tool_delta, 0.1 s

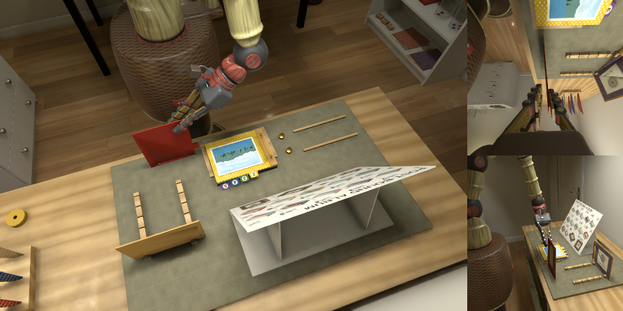R -178 648 498, -72 65 -24, 32 1 -95, 14. Base. Camera 831, -3 85 52, 100 4 0

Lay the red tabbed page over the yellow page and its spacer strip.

R499500500500503500500 B500500500
